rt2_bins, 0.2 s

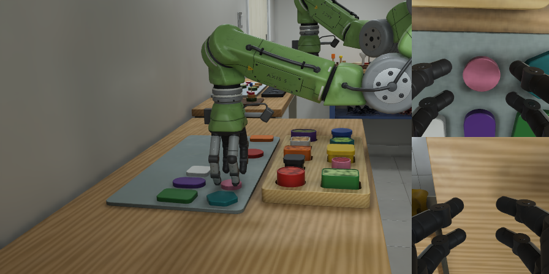R 342 -459 138, 0 0 -100, -1 100 0, 31, tips 18 -24 147, 18 24 146, -18 24 146, -18 -24 146. L 459 166 38, 0 0 -100, 0 100 0, 56, tips 19 36 146, 18 -36 147, -18 -36 147, -18 36 146. Base. Camera 244 1045 342, 28 -93 -24, -96 -27 -5

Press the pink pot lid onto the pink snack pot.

0 128 128 128 128 128 128 190 128 128 128 128 128 128 128 128 128 128 128 128 129 129 119 128 128 128 185 128 122 128 128 134 128 128 134 128 128 122 128 128 128 128
